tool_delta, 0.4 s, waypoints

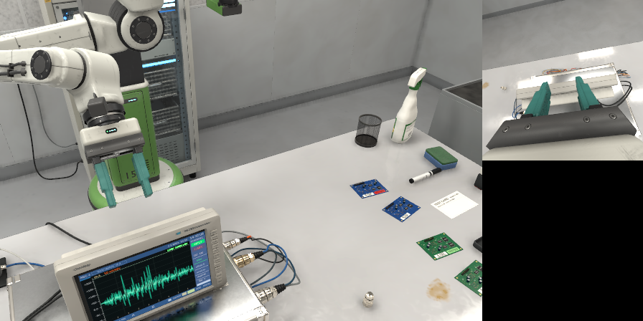R -187 448 533, 33 70 -64, -88 -1 -47, 50. Camera 844, 0 58 82, 100 0 0

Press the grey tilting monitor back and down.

R499500505498503503500
